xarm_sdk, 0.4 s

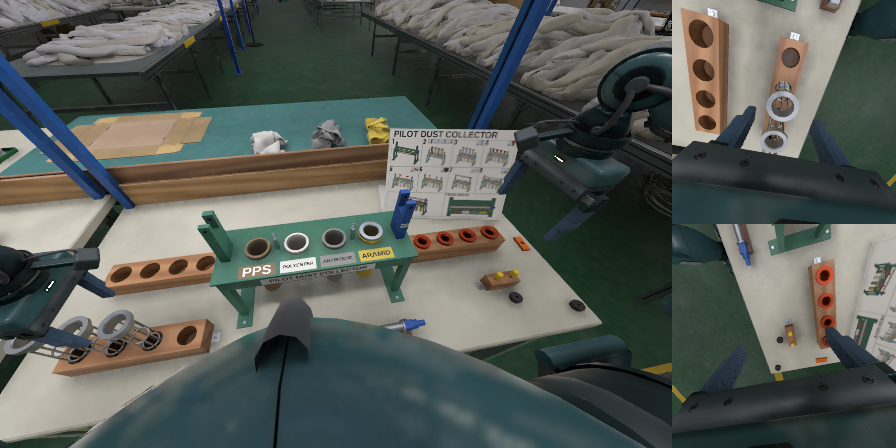R 338 -408 329, -1 0 -100, 100 0 -1, 110. L 317 384 218, 0 0 -100, -100 0 0, 76. Base. Head -10 48. Camera 107 -13 618, 66 -11 -75, -17 -99 0
right.set_servo_cartesian([338.2, -408.5, 329.1, -179.6, -0.2, 89.9])
right.set_gripper_position(850)
left.set_servo_cartesian([317.2, 384.5, 217.7, -179.9, 0.0, -90.0])
left.set_gripper_position(587)
base.move(0.0, 0.0, 0.0)
head.move(-9.6, 48.3)

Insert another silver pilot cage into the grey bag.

right.set_servo_cartesian([338.2, -408.4, 329.1, -179.6, -0.2, 89.9])
left.set_servo_cartesian([318.1, 383.4, 200.0, -180.0, 0.1, -90.0])
